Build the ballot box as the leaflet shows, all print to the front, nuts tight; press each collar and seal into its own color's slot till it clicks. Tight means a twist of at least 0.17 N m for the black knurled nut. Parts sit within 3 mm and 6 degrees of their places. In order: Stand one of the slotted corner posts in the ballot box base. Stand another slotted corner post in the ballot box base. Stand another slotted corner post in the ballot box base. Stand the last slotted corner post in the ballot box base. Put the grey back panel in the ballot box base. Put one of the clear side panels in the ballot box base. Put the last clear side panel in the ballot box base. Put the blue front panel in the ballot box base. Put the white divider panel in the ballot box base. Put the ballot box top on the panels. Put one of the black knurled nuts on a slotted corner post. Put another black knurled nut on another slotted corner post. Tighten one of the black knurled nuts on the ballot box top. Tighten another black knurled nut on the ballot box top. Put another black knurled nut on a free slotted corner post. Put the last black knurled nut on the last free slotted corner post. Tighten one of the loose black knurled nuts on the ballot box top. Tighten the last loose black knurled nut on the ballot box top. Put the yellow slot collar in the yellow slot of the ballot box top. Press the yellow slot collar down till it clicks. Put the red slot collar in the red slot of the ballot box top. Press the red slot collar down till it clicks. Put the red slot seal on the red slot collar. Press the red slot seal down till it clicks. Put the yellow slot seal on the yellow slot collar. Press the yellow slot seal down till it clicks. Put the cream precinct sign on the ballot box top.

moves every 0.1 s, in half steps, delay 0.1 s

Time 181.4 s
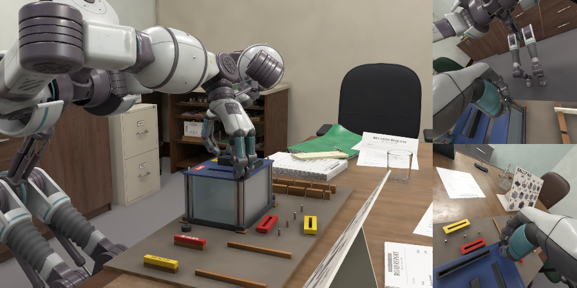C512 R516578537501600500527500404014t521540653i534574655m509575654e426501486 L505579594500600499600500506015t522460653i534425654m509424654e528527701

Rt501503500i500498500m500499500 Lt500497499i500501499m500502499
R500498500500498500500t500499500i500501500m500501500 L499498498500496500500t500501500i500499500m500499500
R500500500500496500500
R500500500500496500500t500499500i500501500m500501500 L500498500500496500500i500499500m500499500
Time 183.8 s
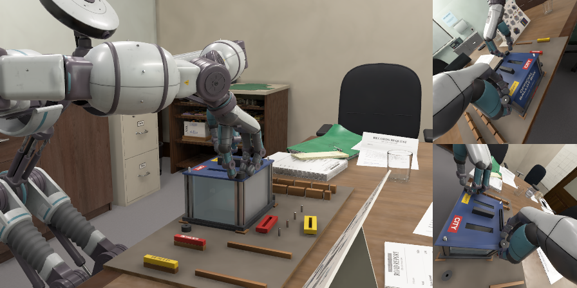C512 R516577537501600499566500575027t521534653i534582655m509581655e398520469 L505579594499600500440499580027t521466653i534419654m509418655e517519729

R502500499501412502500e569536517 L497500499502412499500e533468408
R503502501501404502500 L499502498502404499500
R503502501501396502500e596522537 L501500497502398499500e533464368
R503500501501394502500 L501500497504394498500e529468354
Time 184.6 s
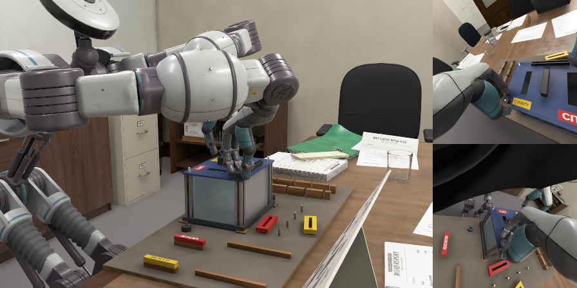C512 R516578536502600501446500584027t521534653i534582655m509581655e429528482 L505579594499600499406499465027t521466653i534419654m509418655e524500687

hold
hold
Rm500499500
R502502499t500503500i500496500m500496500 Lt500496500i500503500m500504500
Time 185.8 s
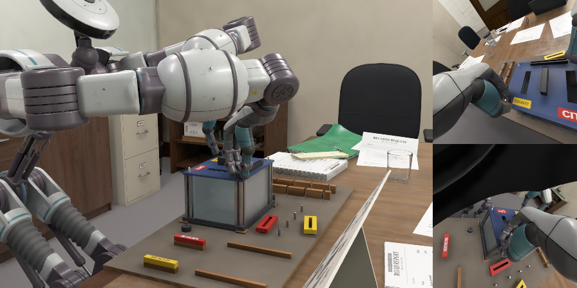C512 R516578536500600499473501596015t521540653i534575655m509576654e423528478 L505579594499600501400499493015t521461653i534426654m509425654e524501695

R498498501501608497500t502509498 L501500502498608501500e478532640
R498498501501606497500i499496499 L501500502498606501500
R498498501503602496500e408472467 L501498502496602502500e468546625
R498498501503592496500 L501500502496592502500e466528604
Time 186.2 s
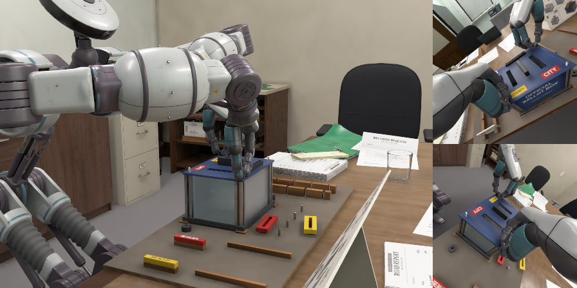C512 R516578536499600499545502589015t520539653i534574654m509575654e404524470 L505579594500600502422499562014t522460653i533425654m509425654e519507720

R498498501503582496500 L503500501496582502500
R498500501501576497500 L502498499496576502500e476518561
R501500502501574497500 L502500499496574502500
R501500502501572497500e477454503 L502498499496570502500
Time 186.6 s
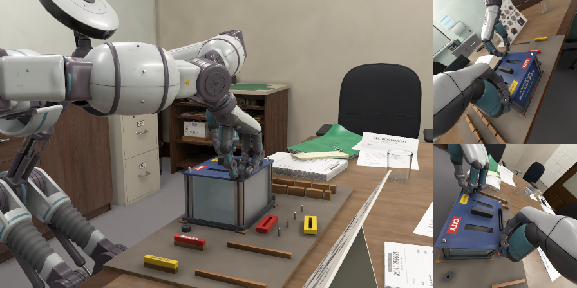C512 R516577537499600500585501553015t520539653i533574654m509575654e395516468 L505579594501600501466499594014t522460653i533426654m509425654e514511732

R499500503501570497500e488468504 L502498499497570504500
R499500503499570498500 L502500499499570503500t499491498e506530499
R501500502497572499500 L502500499499570503500
R501500502497572499500 L502498499501572502500
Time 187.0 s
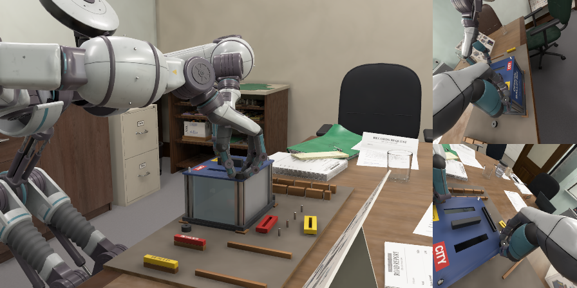C512 R516577537500600501599500513015t520540653i533574654m509575654e393511469 L505579594501600500508500600015t522461653i533426654m509426654e514514733

R501500502497576499500 L502498499501576502500
R501500502498582501500e556474524 L501500497501582502500e527530446
R501500502498590501500 L501500497501590502500
R501500502498598501500e592464546 L501500497501598502500e539522412
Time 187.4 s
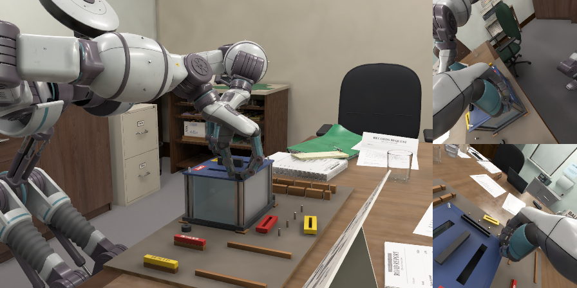C512 R516578537500600502588501452015t520540653i533575654m509575654e404506474 L505579594501600499566500576014t522460653i533425654m509425654e520523724

R501500502496606500500 L501500497503604501500
R503500501496608502500e610470564 L499498498503608501500e536514391
R501500502496594502500 L499500498503594501500t498492497i500504499
R500498500496554502500 L499500498504556500500e515498439
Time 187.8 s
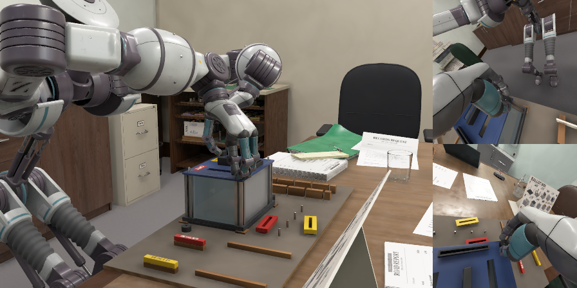C512 R516578537501600502541502409015t520540653i533574654m509575654e419502482 L505579594500600498598501521014t522460653i534425654m509425654e526526709

R500498500496520502500t504509498
hold
R500500500
Rt503508498m500497499 Lt498492499i499502500m499504499
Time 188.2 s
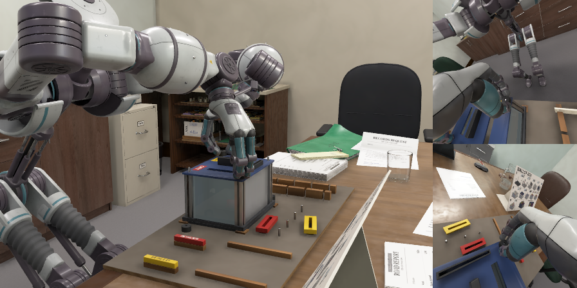C512 R516578537501600501527501404015t521540653i533574654m509575654e425501486 L505579594500600500600500506014t522461653i534426654m509425654e527526702

R500500500498498501500t501503499i500499499m500499499 Lt499497500i500501500m500502500
Rt500499500i500501500m500501500 L500498500500498500500t500501500i500500499m501500500
R500498500500496500500 L499500498500496500500i500499499m500499499
Rt500499500i500501500m500501500 L500500500500496500500t500501499i500499500m500499499
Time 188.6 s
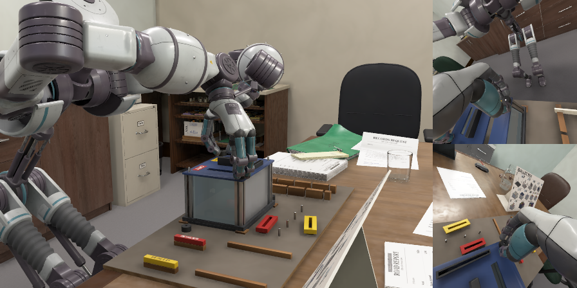C512 R516578537501600500528500404018t520538653i534576654m509576654e425501486 L505579594500600500600500508017t522462653i534425654m510424655e527526702

R500500500500496500500i500501500m500501500 L500500500500496500500i500499500m500499499
Rt500498500i500502500m500503500 Lt500502500i500497500m500497500
R500500500500496500500t500496500i500505500m500506500 L500500500500496500500t500503500i500496500m500496500
R500500500500494500500t501497500 L500500500500494500500t500503500
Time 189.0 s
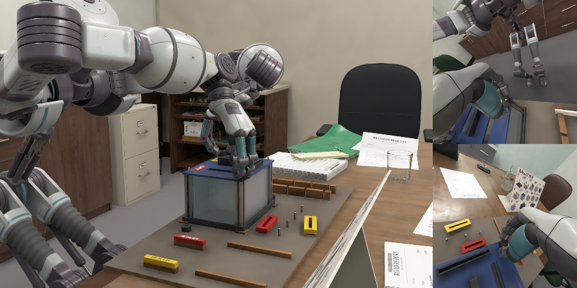C512 R516578537501600500530500405021t520537653i534577654m509578654e425501486 L505579594500600500600500509020t522463653i534423654m509422654e527526702

R499500498500464500500m500502500e466496481 L500500500500464500500i500497500m500497500
R500500500500424500500 L500500500500424500500e480492577
R497498499502400499500 L499498503500398500500i499498500
R496496500502392499500e396532442 L497498504498392501500i499499501e462482608
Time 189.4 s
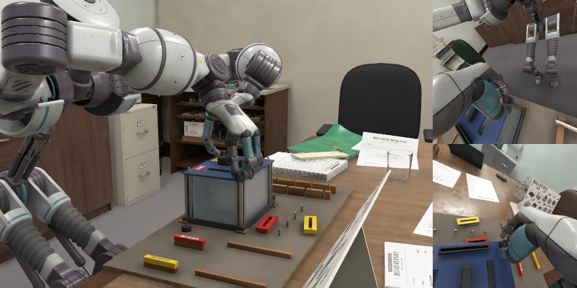C512 R516578537500600500567500426027t521534653i534581654m509582654e414503479 L505579594500600501586499551026t522466653i534419654m509419654e524525714

R496498497502398499500 L498498501496398500500t500500501
R499498498504406498500e414522462 L500498500496406500500e462470581
R501500497504414498500e431514474 L501500502496414500500
R501498497504422498500 L501498502497422499500
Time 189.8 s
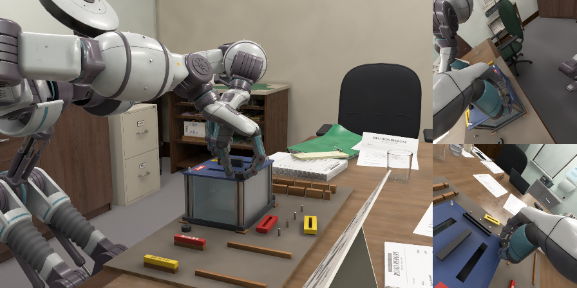C512 R516577537499600499599501484027t521534653i534581654m509582654e398507472 L505579594500600501536499593027t521466654i533418655m509419654e517518729

R499500498504426498500e463522485 L498498501497428499500
R501500497504430498500 L497498499497430499500
R501500497504430498500 L498500501497430499500e492492511
R502500499504430500500e500544491 L500500500497430499500e504522500
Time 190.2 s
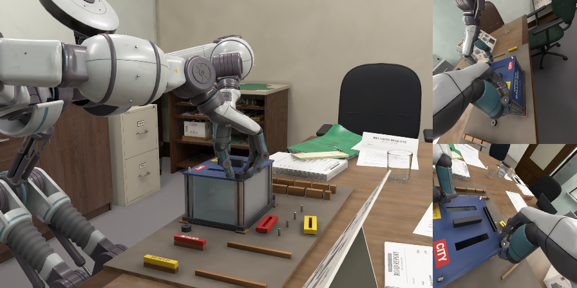C512 R516577537500600499594500533027t521534653i534581654m509582654e393511469 L505579594499600501487499599027t521466654i533418655m509419654e514514734

R502500499503430501500 L500500500499430498500e515538486
R502502499503426501500 L502502499499426498500
R502500499503424501500 L502500499499424498500
R502502499503420501500 L499498498501420497500
